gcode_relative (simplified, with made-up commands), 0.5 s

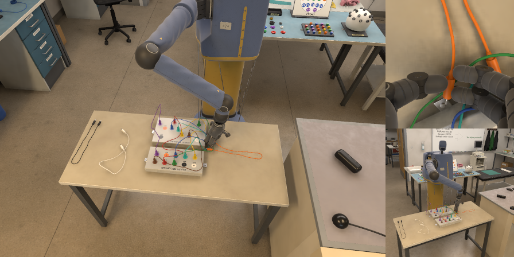R 651 -114 13, -8 -9 -99, 73 -68 0, 5, tips 0 -14 159, 15 13 160, -15 13 160. Base. Camera 1591 -227 1249, -64 -1 -77, -1 100 0

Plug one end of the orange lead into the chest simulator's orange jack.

G91 G1 X-0.2 Y-0.1 Z20.0 A0.0 B0.0 C0.0 S0.0
